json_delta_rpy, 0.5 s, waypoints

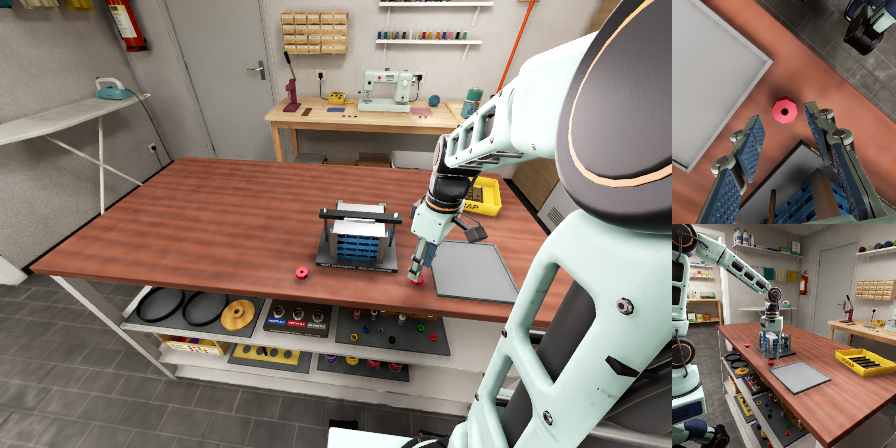R 412 -18 62, 0 0 -100, -80 61 0, 48. Base. Head 6 40. Camera 5 144 520, 76 8 -64, 11 -99 0

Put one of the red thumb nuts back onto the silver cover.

{"arm": {"position": {"x": -0.9, "y": -1.1, "z": -28.2}, "rotation": {"roll": 0.2, "pitch": 0.0, "yaw": -0.1}}, "head": {"pan": -0.1, "tilt": 0.0}}
